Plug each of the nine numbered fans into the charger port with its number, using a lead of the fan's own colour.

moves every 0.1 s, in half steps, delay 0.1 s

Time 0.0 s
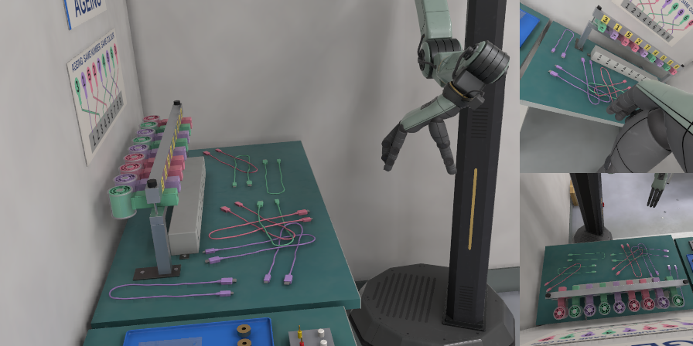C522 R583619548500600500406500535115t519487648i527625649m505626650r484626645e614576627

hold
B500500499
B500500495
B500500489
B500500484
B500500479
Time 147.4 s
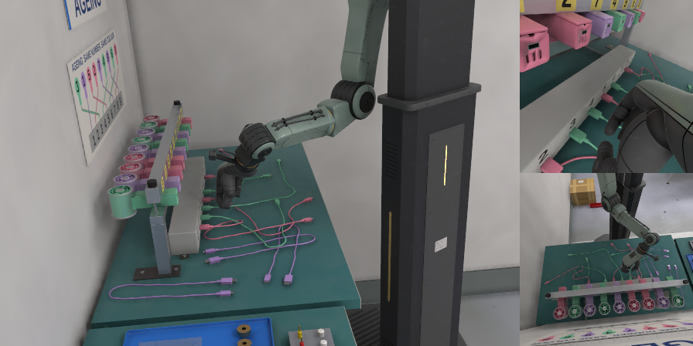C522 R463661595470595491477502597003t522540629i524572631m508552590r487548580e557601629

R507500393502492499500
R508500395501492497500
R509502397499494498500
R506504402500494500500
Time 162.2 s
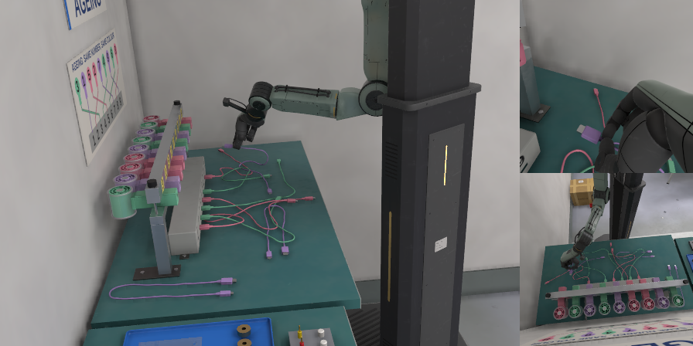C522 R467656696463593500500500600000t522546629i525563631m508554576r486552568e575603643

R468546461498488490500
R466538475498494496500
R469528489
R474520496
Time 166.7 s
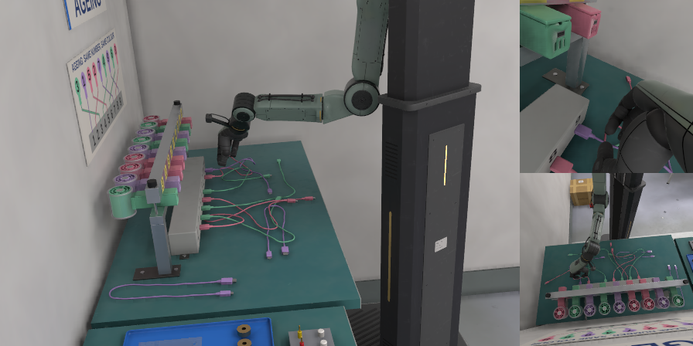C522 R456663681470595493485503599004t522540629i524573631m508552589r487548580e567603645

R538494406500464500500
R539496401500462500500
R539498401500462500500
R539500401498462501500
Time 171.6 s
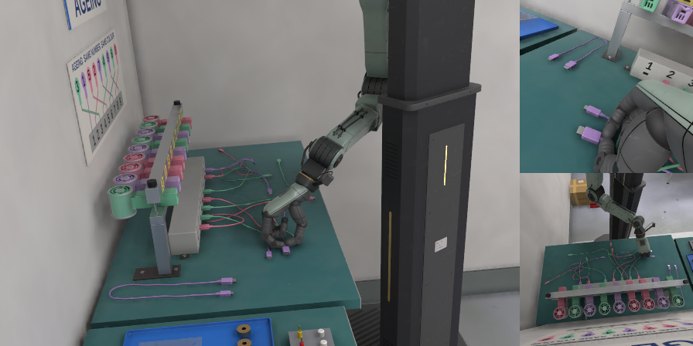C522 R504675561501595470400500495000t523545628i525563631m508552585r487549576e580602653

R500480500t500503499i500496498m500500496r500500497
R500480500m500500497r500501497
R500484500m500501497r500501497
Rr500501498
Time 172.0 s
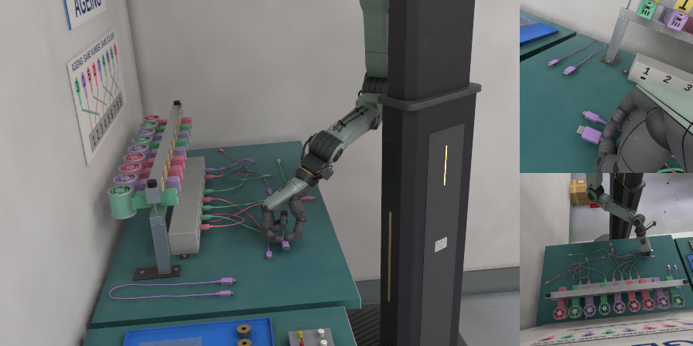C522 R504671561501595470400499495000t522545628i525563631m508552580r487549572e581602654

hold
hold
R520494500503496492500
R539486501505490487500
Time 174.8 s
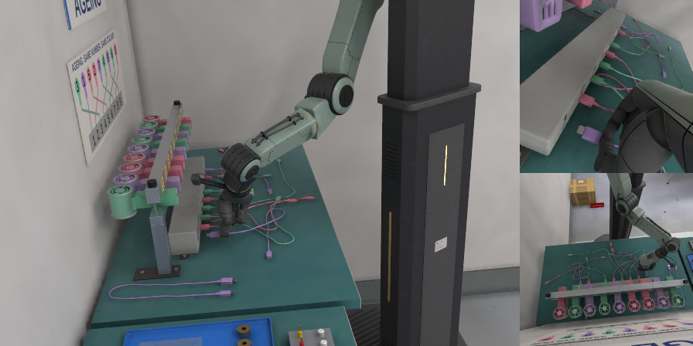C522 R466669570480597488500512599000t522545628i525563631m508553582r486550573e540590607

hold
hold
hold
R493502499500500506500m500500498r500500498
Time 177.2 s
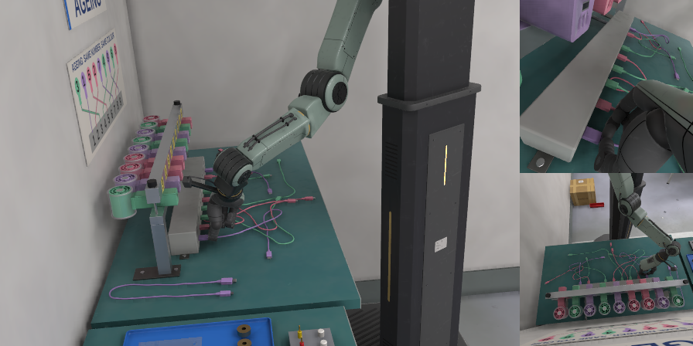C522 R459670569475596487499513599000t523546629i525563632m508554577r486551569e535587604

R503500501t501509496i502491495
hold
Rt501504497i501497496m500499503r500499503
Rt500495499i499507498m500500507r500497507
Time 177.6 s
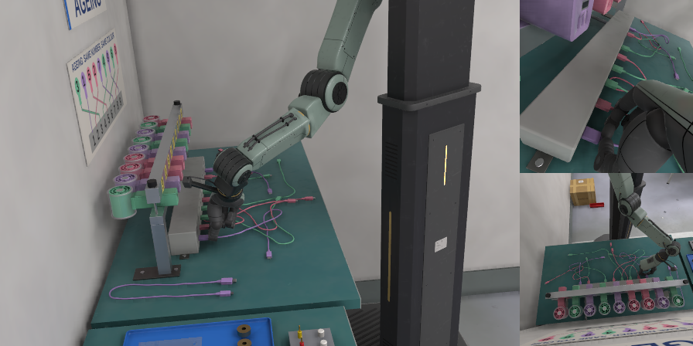C522 R459670569475596488499513599000t523546629i527563632m508554576r486552567e535587604

Rt499488501i498515499m499499512r500499508
Rt499487501i498516500m499499511r500499507
Rm500500506r500499506
Rt500497499i499504500m500500502
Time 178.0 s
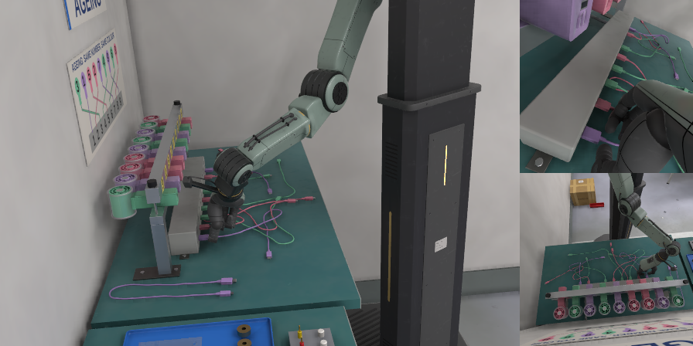C522 R459670569475596488499512599011t522535629i524578630m508552589r486550576e535587604

Ri499500500
R500498500
R503490501
R507482501
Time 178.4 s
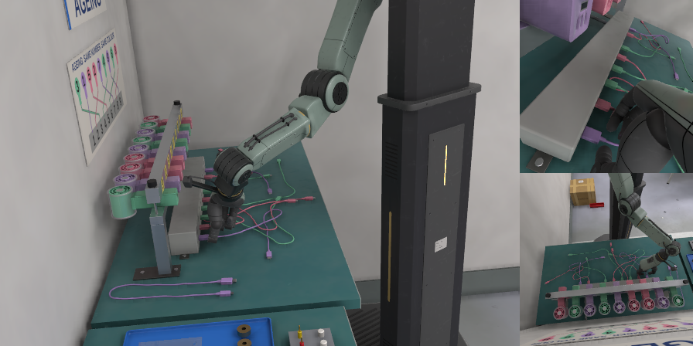C522 R459670569475596488499512599014t522533628i523579630m508552589r487549579e536587604

R514472498500496500500
R517466495500492500500
R515474489502482499500
R509484485503470497500
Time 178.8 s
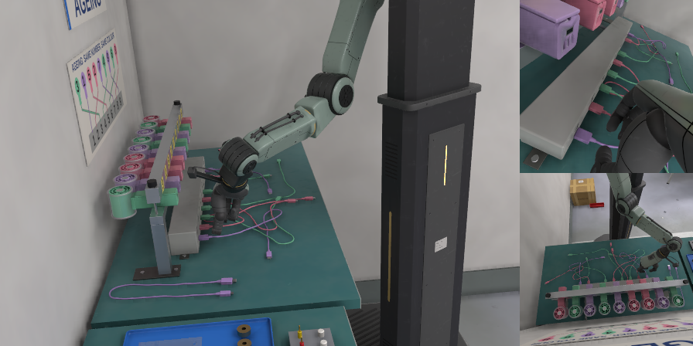C522 R462663569476596486494512599013t522533628i523579630m508552589r487549579e539590607

R507492482503456497500
R505494476503448497500
R504494474503442497500
R504494472503438497500
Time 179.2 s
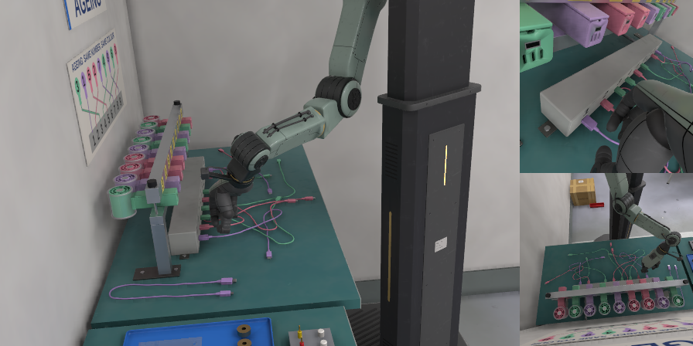C522 R464662564484597482461511591013t522533628i523579630m508552589r487549579e545593611

R504496472504436498500
R503498471504436500500
R503498471504436500500
R503498471504436500500
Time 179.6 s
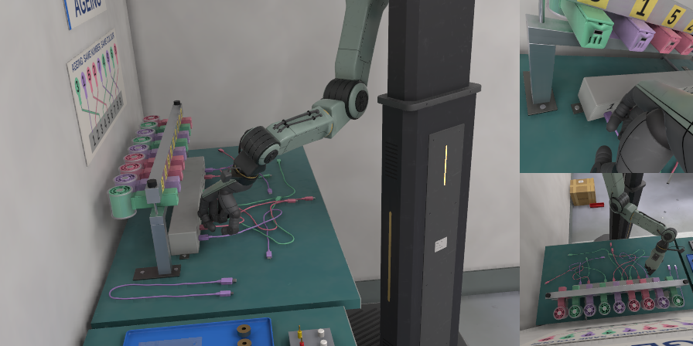C522 R465661557495598481422508563013t522533628i523579630m508552589r487549579e550597616

R503496471504436500500
R502496469504436500500
R502498469504436500500
R502498469503434503500
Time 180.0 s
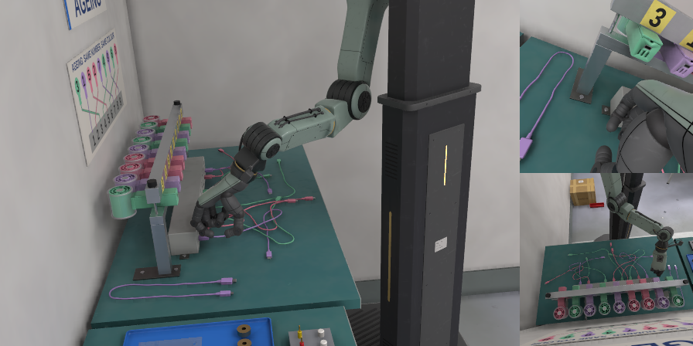C522 R466660551504599486402507519013t522533628i523579630m508552589r487549579e553598620

R502498469503434503500
R504498468503436503500
R503498466502438504500
R501498467502438504500
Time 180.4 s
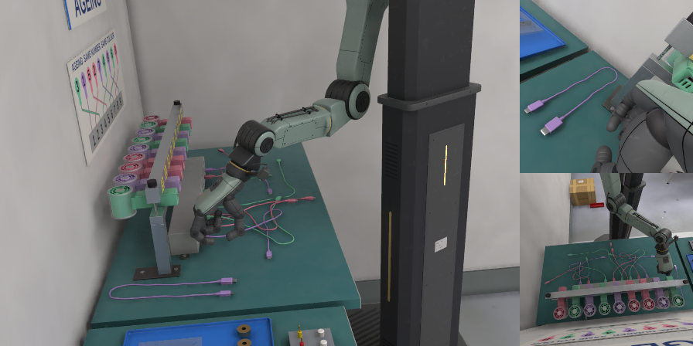C522 R467660544507600493405505470013t522533628i523579630m508552589r487549579e552598622

R502498469502440504500
R504498468502442504500
R504498468501440502500
R504498468499440503500
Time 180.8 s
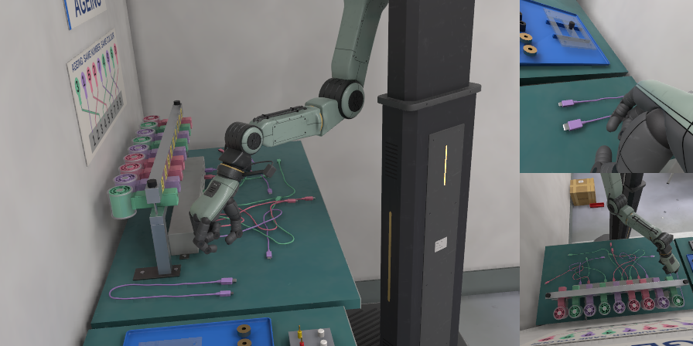C522 R468659537506600499428503431013t522533628i523579630m508552589r487549579e548597620

R504500468500440504500
R506502467500438504500
R506500467497440503500
R503502471496448502500
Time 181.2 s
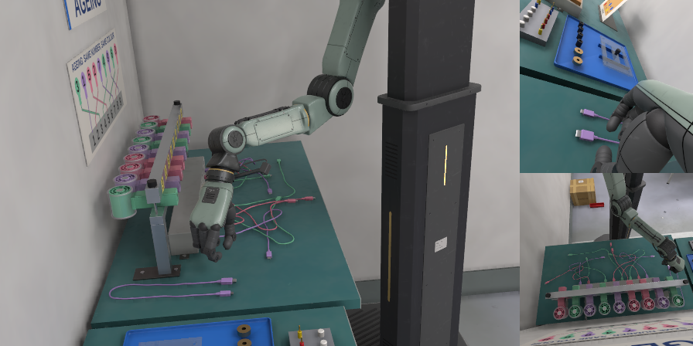C522 R469660530502600501467502406013t522533628i523579630m508552589r487549579e540593615

R504506474498458501500
R503512477498466501500
R504522483498478501500
R501528491
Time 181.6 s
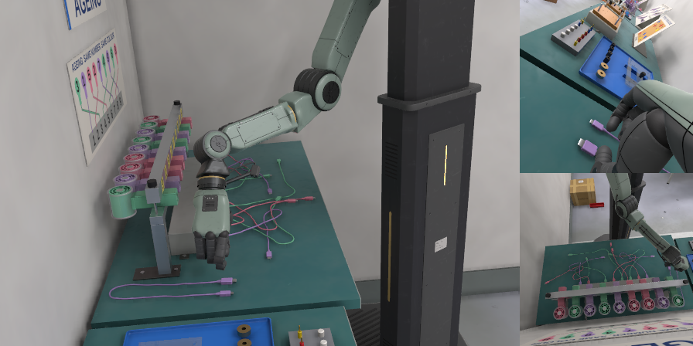C522 R469662525500600500497500400013t522533628i523579630m508552589r487549579e531587609

R501524497
hold
hold
hold
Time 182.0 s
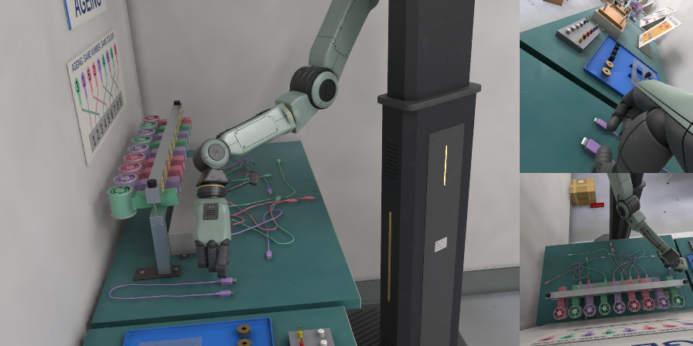C522 R469666524500600500498500400013t522533628i523579630m508552589r487549579e529585607

R500504500
R501522502
R502538504502502499500
R501534502
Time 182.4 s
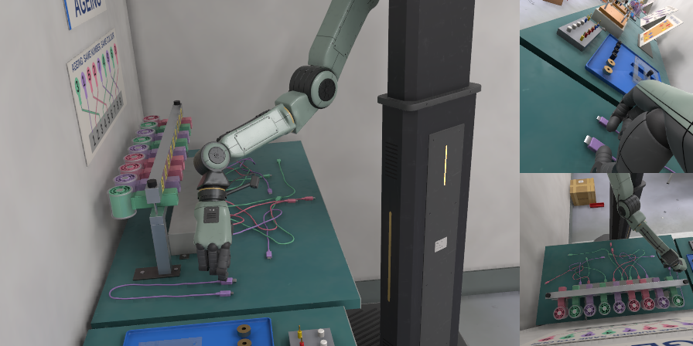C522 R470669524500600500498500400013t522533628i523579630m508552589r487549579e529585607

R500522500
R500516500
R500510500
hold
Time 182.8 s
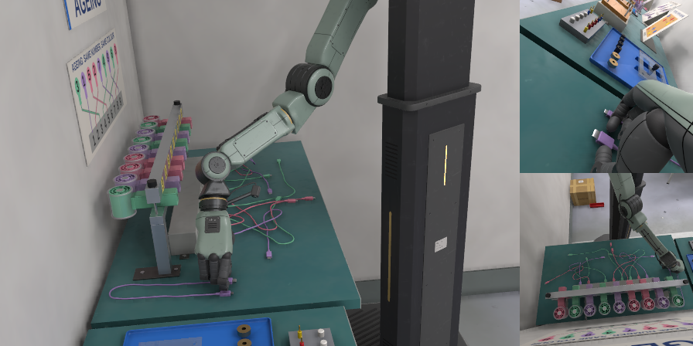C522 R470674524500600501497501400013t522533628i523579630m508552589r487549579e526583605

hold
Rt500501500i500499500
Rt500505500i501495500
hold
Ri501495500
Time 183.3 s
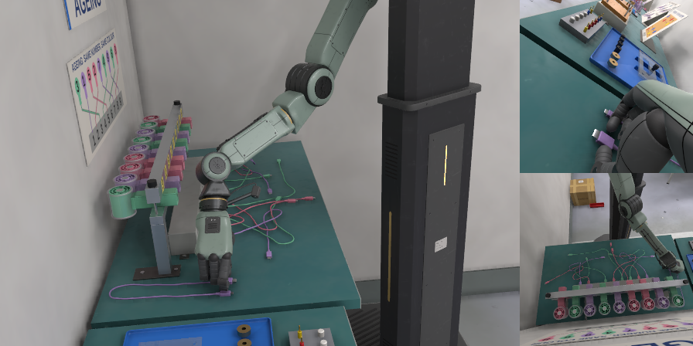C522 R470674524500600500497500400012t522534628i523578630m508552589r487549579e526583605

Ri500495500
Ri500496500
R500502500t499501500i500496500
Rt500502500i500501500
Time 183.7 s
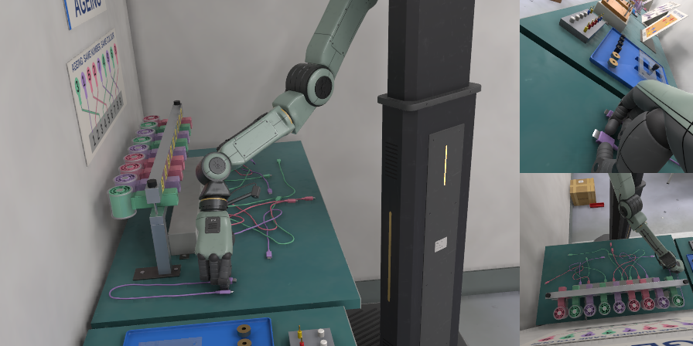C522 R470674524500600500497500400005t522538628i524572630m508552589r487549579e526583605

Rt500499500i500499500
Rt500501499i500498499m500500499r500500499
R500500500i500496499m500500496r500500497
R500494500t500503499r500500496
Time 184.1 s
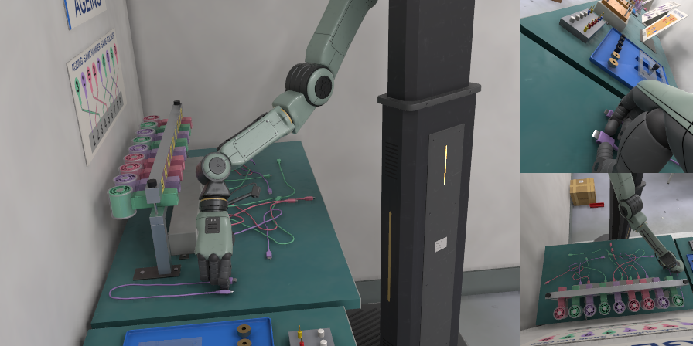C522 R470674524500600500497500400004t522538628i524571630m508552589r487549579e526582605

R500486500i500496499m500500496
R500482500t501504499i501497499m500500496r500500497
R501482502t501505498i501496498m500500496r500500497
R501486502t501506498i501495498m500500496r500500497
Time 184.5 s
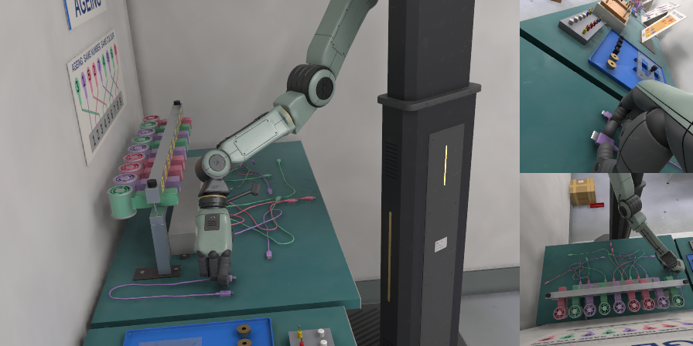C522 R470672524500600500497500400003t522539628i524570630m508552584r487549575e527584605

R500488500i501494498m500500496r500501497
Rt501507498r500501497
Ri501494497m500501497r500501497
hold
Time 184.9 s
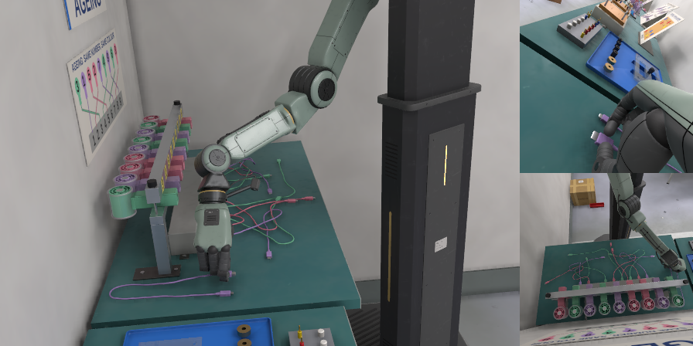C522 R470669524500600501497501400003t522539629i525569631m508552579r487549571e528585606

Rm500501498r500501498
R502496499500502500500
R506482500500504500500
R512470502500510500500m500500499r500501499
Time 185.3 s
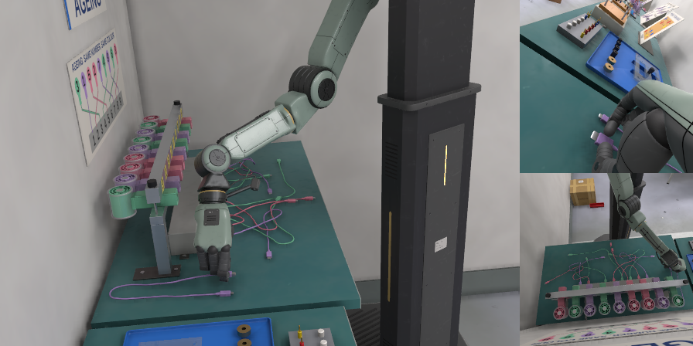C522 R470669524500600501497501400004t523539629i525569631m508554577r486550569e529585606

R522476501500522500500
R533488501500532500500
R542498502500540500500
R546500500500546500500
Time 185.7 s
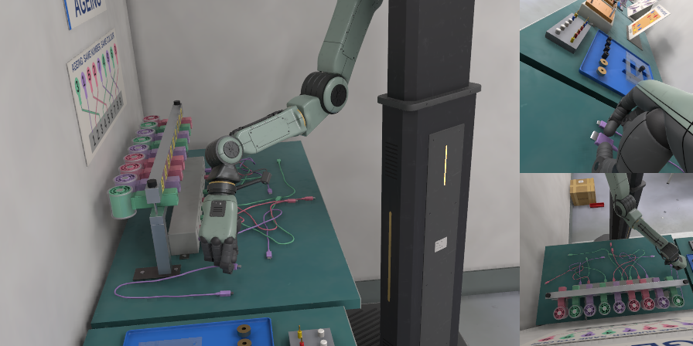C522 R474664525500600500481501402004t523539629i525569631m508554576r486551568e538591611

R546502502500546500500
R544502501500544500500
R544504501500542500500
R544504501500542500500
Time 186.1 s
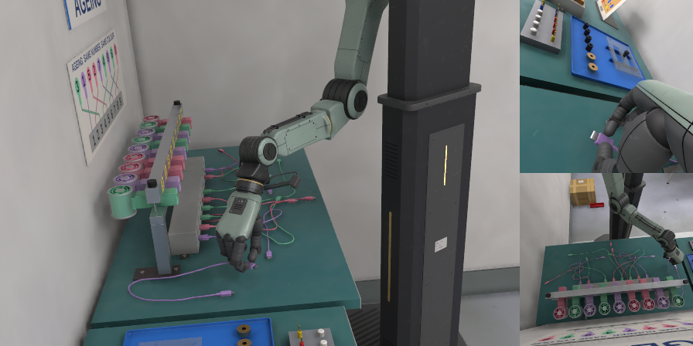C522 R484665525501600500449501414004t523539629i525569631m508554576r486551568e551597618

R544506501501542502500
R541510500501538502500
R537518500500532500500
R526526500500522500500
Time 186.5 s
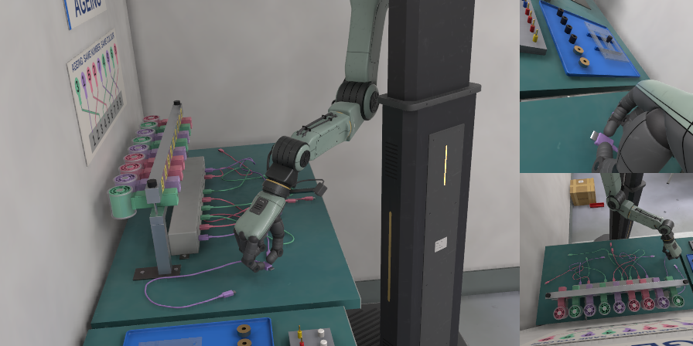C522 R493666525500600500425500433004t523539629i525569631m508554576r486551568e559599621

R513534501502510499500
R504530500
R502522499
R502514499
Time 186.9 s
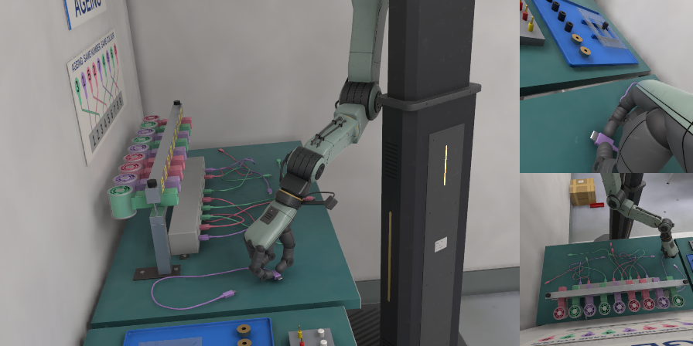C522 R497672526500600501419501442004t523539629i525569631m508554576r486551568e560600620

R500508500
hold
R500506500
hold
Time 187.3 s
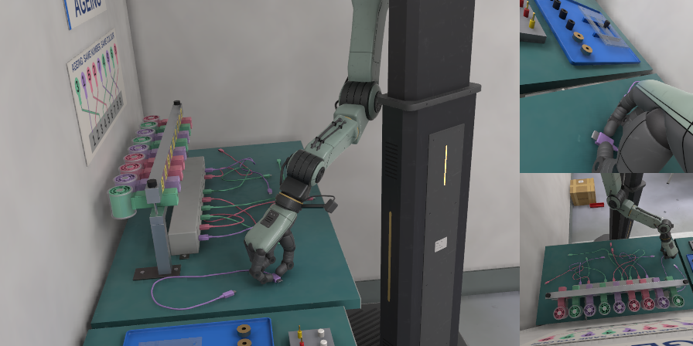C522 R497674525500600500419500441003t522539628i524570631m508554576r486551568e560599620

hold
hold
Rt501503499i501497498
Rt500499500i500499500
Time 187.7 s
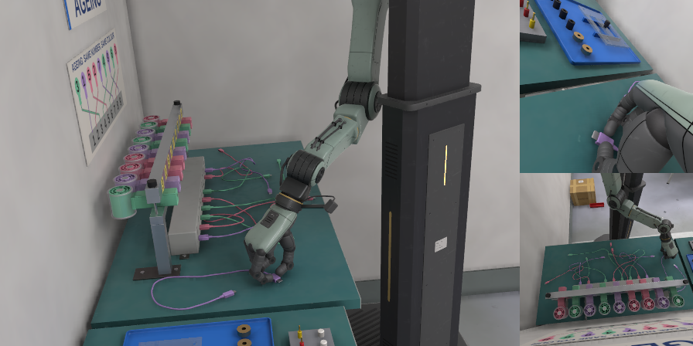C522 R497674525500600500419501441003t522539628i524570631m508554576r486551568e560599620

Ri500501500
hold
Rt500499500i500502500
Rt500498500i500502500
